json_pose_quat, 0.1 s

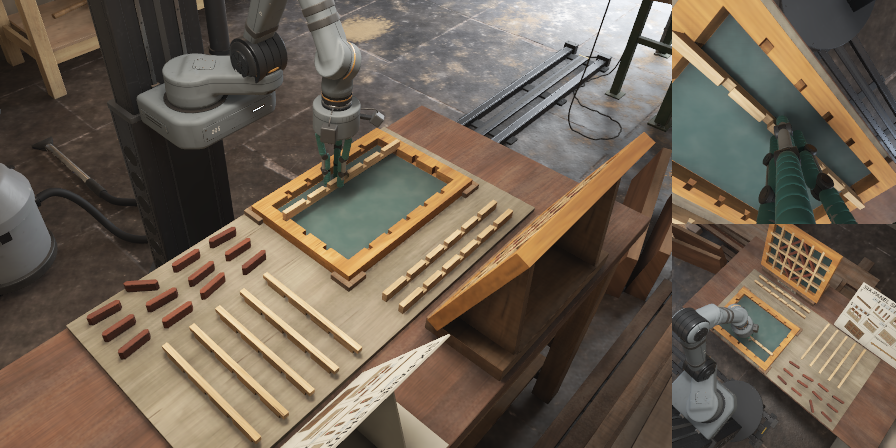R 423 101 61, 0 -2 -100, -100 0 0, 20. Base. Camera 1186 -688 963, -50 52 -69, 72 70 1
{"arm": {"position": [0.423, 0.101, 0.061], "rotation": [0.008, 0.706, -0.708, 0.007], "gripper": 0.020}, "base": [0.000, 0.000, 0.000]}

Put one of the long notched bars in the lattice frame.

{"arm": {"position": [0.423, 0.101, 0.056], "rotation": [0.006, 0.707, -0.708, 0.007], "gripper": 0.014}}
